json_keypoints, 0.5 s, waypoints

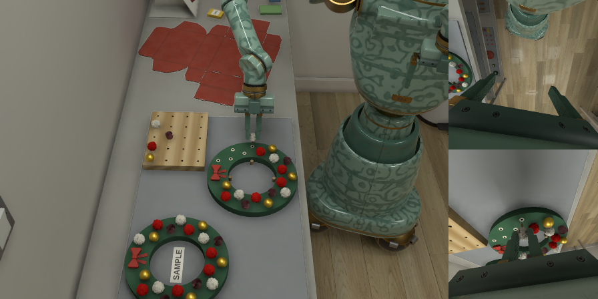R 417 -406 82, 42 11 -90, -24 97 0, 18. L 348 28 311, 0 0 -100, 0 100 0, 110. Base. Camera 1392 -209 1105, -65 -19 -74, -28 96 0
{"right": {"points": [367.0, -418.9, 190.3, 421.5, -424.6, 81.8, 412.2, -387.8, 81.9]}, "left": {"points": [347.8, 28.2, 431.4, 347.7, 93.3, 311.4, 347.8, -36.7, 311.3]}, "base": [0.0, 0.0, 0.000]}

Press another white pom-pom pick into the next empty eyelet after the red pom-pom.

{"right": {"points": [366.2, -418.7, 181.0, 420.0, -422.0, 72.6, 412.1, -390.2, 72.6]}, "left": {"points": [347.6, 28.2, 431.5, 347.6, 93.3, 311.5, 347.7, -36.7, 311.4]}, "base": [0.1, 0.1, 0.000]}
